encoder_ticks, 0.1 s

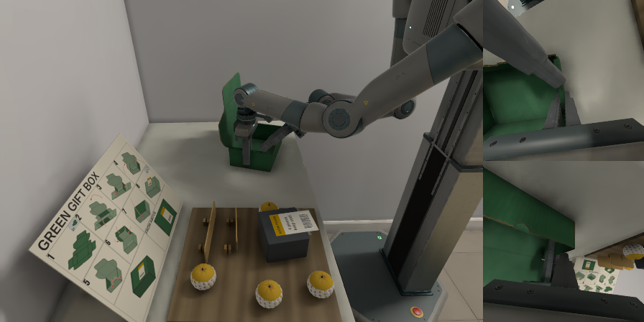R joints -10 -4 -17 113 -5 -50 2, 549 -55 100, 78 23 -58, -24 97 5, 0. L joints 38 -11 -42 57 18 -93 22, 609 -70 35, 0 0 -100, 31 95 0, 8. Torso joints 928. Base. Camera 635 897 689, 0 -83 -56, -100 1 -1
1932,2003,1854,3337,1989,1478,2066,0,2482,1928,1575,2695,2247,991,2302,8,928,0,0,2048

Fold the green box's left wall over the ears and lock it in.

1935,2007,1858,3300,1995,1495,2068,0,2483,1924,1576,2668,2248,1017,2296,7,926,0,0,2048
